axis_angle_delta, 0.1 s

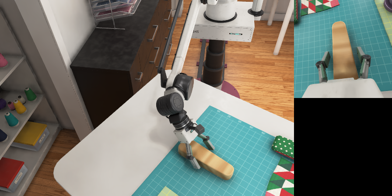R 956 2 32, 28 57 -78, 90 -44 0, 88. Camera 1495 -12 900, -66 -23 -71, -24 97 -8

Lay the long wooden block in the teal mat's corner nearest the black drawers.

position: 0.1 0.4 -0.5
